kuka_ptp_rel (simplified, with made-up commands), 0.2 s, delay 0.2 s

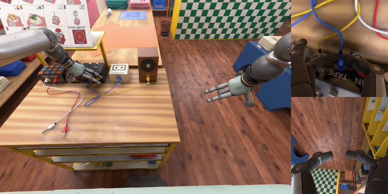R joints 135 70 -132 120 -76 -5 45, 503 -416 100, 31 -12 -94, 1 99 -12, 25, tips 0 -22 128, 23 102 129, 0 20 131, -23 102 129. L joints 104 38 -123 58 -60 37 23, 682 333 36, 9 -33 -94, 9 94 -32, 7, tips 0 15 129, 23 -78 145, 0 -9 132, -23 -78 145. Torso joints 620. Base. Camera 131 -2 542, 64 -1 -77, -2 -100 0

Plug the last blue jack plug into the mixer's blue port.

R: PTP_REL {A1 0.04, A2 0.08, A3 -0.01, A4 0.03, A5 -0.02, A6 -0.01, A7 -0.04}
L: PTP_REL {A1 0.15, A2 4.80, A3 2.70, A4 7.40, A5 1.85, A6 -5.97, A7 3.12}
L: GRIP(14.0)
L: SET_thumb({thumb_x 0.0, thumb_y 4.5, thumb_z -0.1})
L: SET_index({index_x 0.0, index_y -2.7, index_z -0.9})
L: SET_middle({middle_x 0.0, middle_y -5.5, middle_z -0.5})
L: SET_ring({ring_x 0.0, ring_y -2.0, ring_z -1.0})
